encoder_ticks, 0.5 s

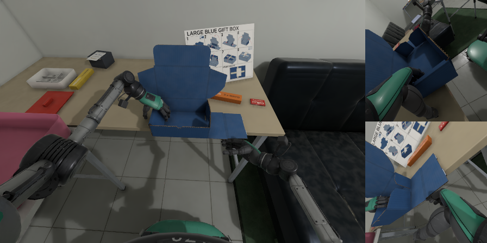R joints -7 24 -1 95 91 -46 28, 444 -153 800, 10 99 -12, 88 -15 -46, 87, tips 15 -5 125, 21 96 127, 4 98 125, -12 98 121, -28 98 105. L joints 50 19 -28 58 65 -85 -78, 568 162 820, 3 6 -100, -2 100 6, 83, tips 15 2 125, 21 -96 125, 4 -97 125, -13 -96 121, -28 -97 106. Torso joints 281. Base. Head 3 45. Camera 116 5 1332, 65 4 -76, 6 -100 -1
1964,2316,2032,3126,3080,1525,2366,87,15,-5,125,21,96,127,4,98,125,-12,98,121,-28,98,105,2614,2266,1731,2703,2788,1076,1155,83,15,2,125,21,-96,125,4,-97,125,-13,-96,121,-28,-97,106,281,0,0,2048,2088,2556

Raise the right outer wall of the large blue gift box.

2047,2383,2030,3177,3093,1435,2226,83,15,0,125,21,102,125,4,96,125,-12,96,121,-28,97,106,2617,2262,1721,2688,2775,1081,1158,83,15,2,125,20,-95,126,3,-98,127,-13,-96,121,-28,-98,106,281,0,0,2048,2088,2556
